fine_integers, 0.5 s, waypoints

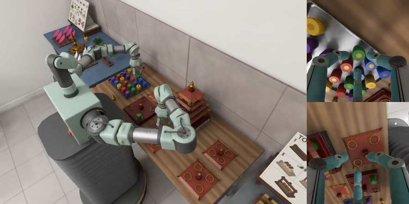R 377 -249 190, 0 0 -100, -71 71 0, 45, tips 0 -31 147, 27 15 147, -27 15 147. L 600 351 72, 0 0 -100, 92 -40 1, 42, tips 0 29 146, 25 -14 146, -25 -15 146. Base. Camera -65 -787 1118, 39 56 -73, 78 -63 -6
37747,-24938,19040,-11973,29012,13,4548,0,-3090,14682,2669,1508,14688,-2669,1509,14690,60002,35098,7189,26253,17174,41,4185,0,2906,14613,2508,-1402,14626,-2497,-1471,14626,0,0,0

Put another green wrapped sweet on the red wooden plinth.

37773,-24935,19027,-11974,29018,17,4630,0,-3111,14732,2706,1518,14697,-2705,1518,14699,60068,34789,3821,26242,17196,35,3840,0,2606,14613,2208,-1302,14626,-2197,-1271,14626,2,8,2
